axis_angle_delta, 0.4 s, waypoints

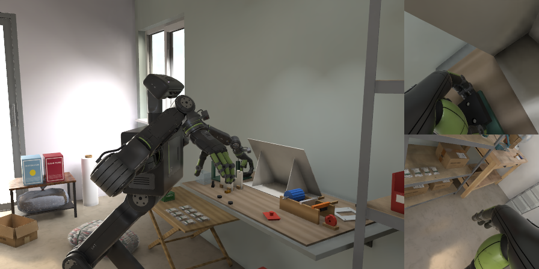R 326 -330 310, 0 0 -100, 94 -34 0, 96, tips 15 -12 123, 21 106 124, 4 106 125, -13 107 122, -28 104 102. L 315 757 41, -8 -1 -100, -63 -78 6, 50, tips 16 -15 124, 23 -80 125, 6 -79 125, -11 -43 56, -22 -42 51. Base. Camera 514 -1299 571, -22 97 -14, 97 22 0

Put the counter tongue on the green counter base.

right position: 0.0 0.0 0.0; thumb: 0.0 0.0 0.0; index: 0.0 0.0 0.0; ring: 0.0 0.0 0.0
left position: -0.2 0.1 -0.5; rotation: 0.98 -0.01 -0.21 0.2; gripper: 3.5; thumb: 0.3 -4.2 -1.3; index: -0.2 2.0 -0.4; middle: -0.1 2.3 -0.7; ring: 0.0 0.0 0.0; little: 0.1 0.0 0.1
base: 0.0 0.0 0.0
